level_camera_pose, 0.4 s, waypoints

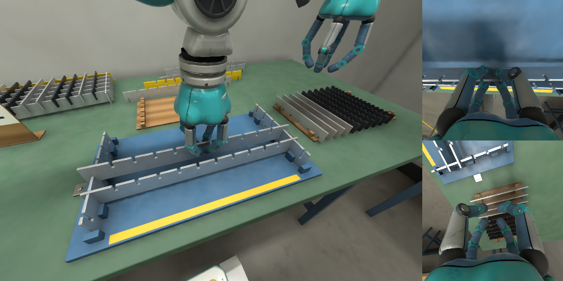R 234 105 341, 1 100 0, 67 -1 74, 26, tips 0 -20 123, 20 0 123, 0 20 123, -20 0 123. L -17 208 199, -5 100 -3, 46 4 89, 3, tips 0 8 122, 8 0 122, 0 -8 122, -8 0 122. Base. Head -22 44. Camera 269, 0 69 72, 100 0 0
R558526335501600500567499574026t500500500i500500500m500500500r500500500 L496552300495600497546504589003t500500500i500500500m500500500r500500500 B500500500 E500500

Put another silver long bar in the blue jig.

Rt500500499 L496553301496600498546503589000t501485490i475500482m502528477r524500482
